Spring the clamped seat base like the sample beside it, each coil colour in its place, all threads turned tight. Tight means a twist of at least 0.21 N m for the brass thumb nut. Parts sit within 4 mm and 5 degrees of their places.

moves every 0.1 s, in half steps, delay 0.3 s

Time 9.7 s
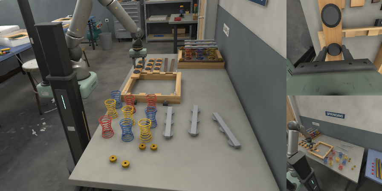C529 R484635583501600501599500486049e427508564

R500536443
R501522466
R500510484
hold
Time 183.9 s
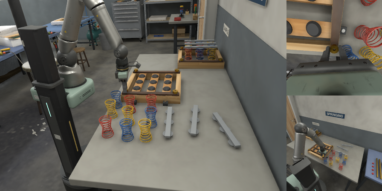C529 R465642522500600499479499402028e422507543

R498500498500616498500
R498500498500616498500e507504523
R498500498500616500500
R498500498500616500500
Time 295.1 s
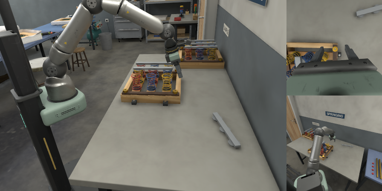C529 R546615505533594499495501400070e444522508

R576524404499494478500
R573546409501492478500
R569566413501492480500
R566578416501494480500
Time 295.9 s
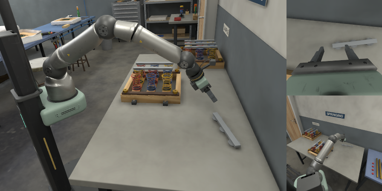C529 R578633465560580504506500400070e461550478

R529534466501498492500
R514518484
hold
R502502500500500498500
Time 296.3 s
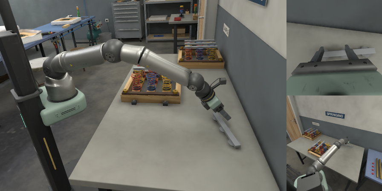C529 R587644452566575506509500400070e465570469

hold
hold
R500506502
R499514504498498500500
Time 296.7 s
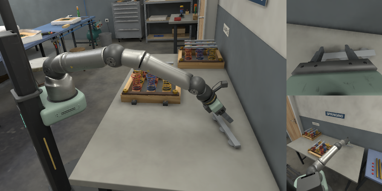C529 R588645451567574506509500400070e466571468

R499526504
R502530502
R502528500
R500524500
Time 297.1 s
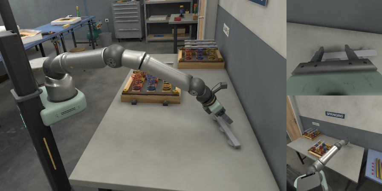C529 R588648452567574506509500400070e466573468

R500518500
R498514500
R494512501500500502500
R490508501501500504500
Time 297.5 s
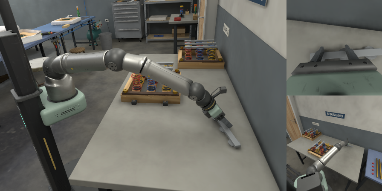C529 R588653452567574506509500400070e467576468

R484504502501500506500
R474502500501500508500
R464500501501500510500
R456500500498500512500
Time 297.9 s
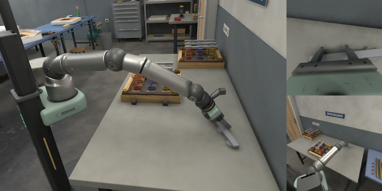C529 R586654452565576506510500400070e466575468

R445500502498500514500
R439500503500500516500
R437500501499500518500
R435502503497500518500
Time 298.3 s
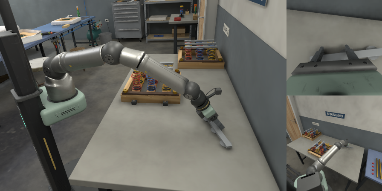C529 R576654453558581506510500400070e464565468

R435502505497500518500
R435500503499500520500
R435500501499500520500
R435502503497500518500
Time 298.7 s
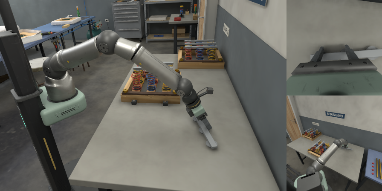C529 R562654453547588504510500400070e460554469

R443502502498500516500
R453502503500500514500e488480502
R469502502499500510500
R482500501499500506500
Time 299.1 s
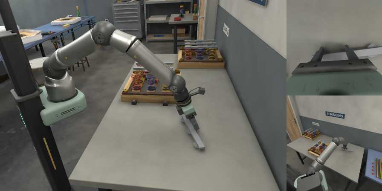C529 R548655454535593503509500400070e457547472

R492500501
hold
hold
hold
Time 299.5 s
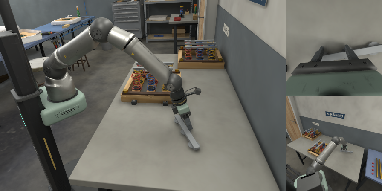C529 R543655454531595503510500400070e455545472

R500486500500504502500
R500472498500512502500
R497472492501532506500
R494482485500550512500
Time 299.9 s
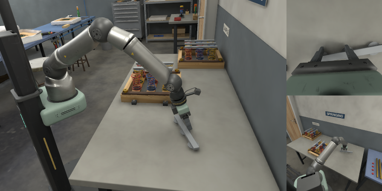C529 R543654454530595502508500400070e455544473

R495490479502564514500
R491496475504570515469
R488500470506572513500
R488502472508572513500
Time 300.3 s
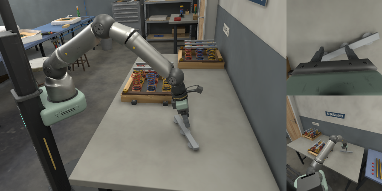C529 R542649451522597494474500403070e458543481

R489502474510572512500
R491502479510572512500
R492502485511570510500
R496506487511566506500
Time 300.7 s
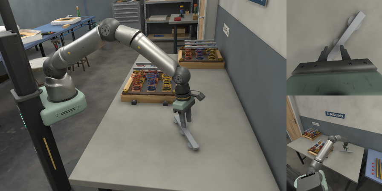C529 R540649444508599492427501431039e463550485

R497512492510550503500
R497514495508532503500
R500510500504516501500
hold
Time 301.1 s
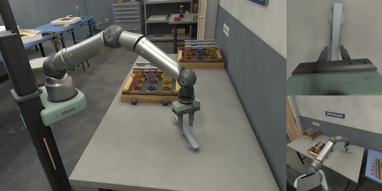C529 R538651442500600498404500472039e466556484

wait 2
R498502498
R498506500
R498510500502500500500
R500512500
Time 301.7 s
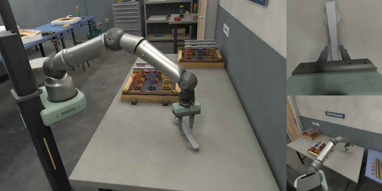C529 R538652442500600500402500479039e466558483

R500510498
R500510500
R500508500
hold
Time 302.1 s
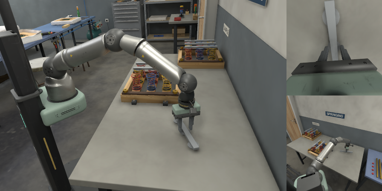C529 R538654441500600501402500479039e466559482

hold
R500500500500500500461
hold
hold
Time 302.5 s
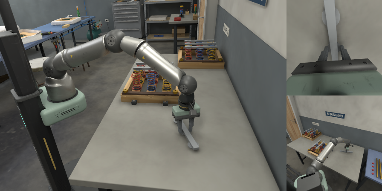C529 R538655441500600501402500479039e467560482

hold
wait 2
R496486514500496500500
R490468531500490500500
R480442554500482500500
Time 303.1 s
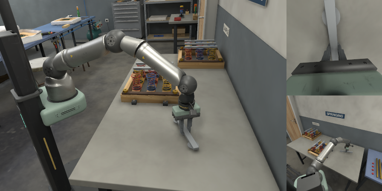C529 R538655441500600501402500479023e467560482

R472424573500476500500
R468412586500472500500
R465412590500468502500
R465414590500466502500
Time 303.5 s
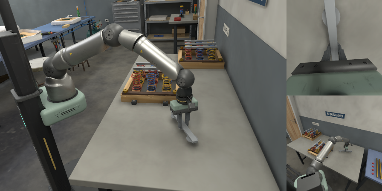C529 R535647450500600501405500469023e461546489

R465414592500464502500
R462424600500462502500
R461438606502460502500
R458462609502458500500
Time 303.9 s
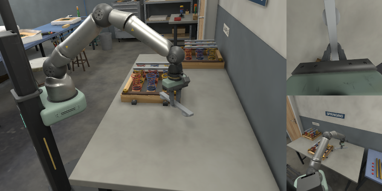C529 R527628470500600500415500447023e449528500

R458484609500458500500
R458494611500458502500
R458498611500458502500
R458500609500458500500
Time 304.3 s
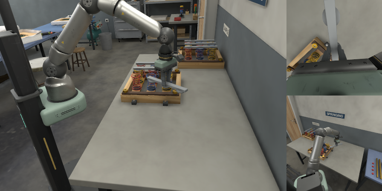C529 R518617493500600501435500424023e437517509

R459500607500458500500
R464502594502462500500
R471504575502470500500
R481510552500480502500
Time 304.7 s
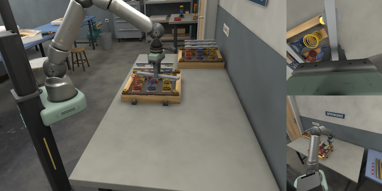C529 R509616517499600500463500407023e430513516

R487514533500488502500
R496510516
hold
hold
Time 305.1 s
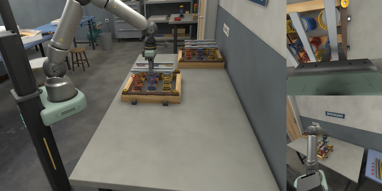C529 R503618532499600500483499401023e428512519

hold
R500502498500500498500
R500504498
R500508498
R500510500
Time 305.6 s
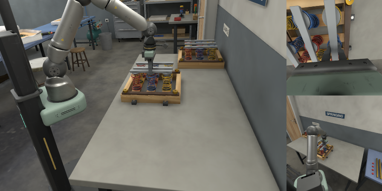C529 R503619533499600500484500401023e428512519

R500510500
R498510500
R498510500
R500508500
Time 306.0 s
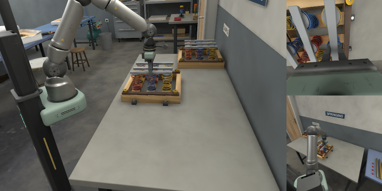C529 R503621533499600500484500401023e429513519

R502506500
hold
hold
hold
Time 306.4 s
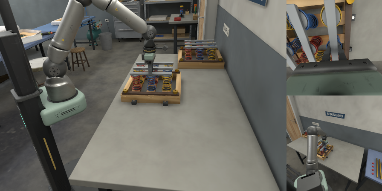C529 R503623533499600500484500401023e430513519

R500500500502500500516
hold
hold
hold
